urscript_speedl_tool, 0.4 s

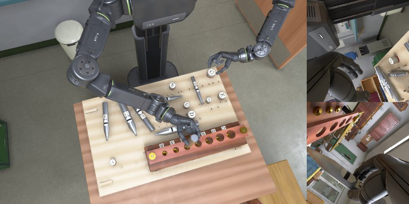R 137 866 146, 27 1 -96, 96 -1 27, 20, tips 12 22 104, 20 54 106, 5 55 105, -8 36 47, -18 35 43. L 268 932 485, -63 48 -62, 73 8 -68, 34, tips 12 -16 104, 20 -62 106, 5 -63 105, -8 -34 56, -18 -33 50. Base. Camera 1133, -1 94 33, 100 1 0

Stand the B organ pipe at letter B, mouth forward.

speedl(in_tool([0.000, 0.000, 0.000, 0.00, 0.00, 0.00]), a=5) # right
rq_move(239) # right
set_thumb([0.000, 0.000, 0.000]) # right
set_index([0.000, 0.000, 0.000]) # right
set_middle([0.000, 0.000, 0.000]) # right
set_ring([0.000, 0.000, 0.000]) # right
set_little([0.000, 0.000, 0.000]) # right
speedl(in_tool([0.031, -0.017, 0.031, 0.33, 0.09, 0.63]), a=5) # left
rq_move(147) # left
set_thumb([0.000, 0.000, 0.000]) # left
set_index([0.000, 0.000, 0.000]) # left
set_middle([0.000, 0.000, 0.000]) # left
set_ring([0.000, 0.000, 0.000]) # left
set_little([0.000, 0.000, 0.000]) # left
set_base([0.000, 0.000, 0.000])
